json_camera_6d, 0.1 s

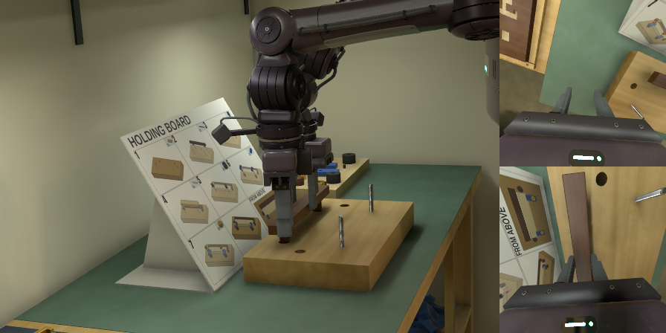R 100 67 1574, 7 97 23, 93 2 -37, 29. L 54 86 1255, 7 97 22, 10 -23 97, 42. Base. Camera 514, -6 -97 -22
{"right": {"position": [0.100, 0.067, 1.574], "rotation": [0.369, -0.236, 0.899, 0.927, 0.024, -0.374], "gripper": 0.029}, "left": {"position": [0.054, 0.086, 1.255], "rotation": [-0.993, 0.043, 0.112, 0.099, -0.229, 0.968], "gripper": 0.042}, "base": [0.000, 0.000, 0.000]}

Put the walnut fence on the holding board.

{"right": {"position": [0.100, 0.079, 1.577], "rotation": [0.369, -0.235, 0.899, 0.927, 0.025, -0.374], "gripper": 0.000}, "left": {"position": [0.054, 0.086, 1.255], "rotation": [-0.993, 0.043, 0.112, 0.099, -0.229, 0.968], "gripper": 0.042}, "base": [0.000, 0.000, 0.000]}
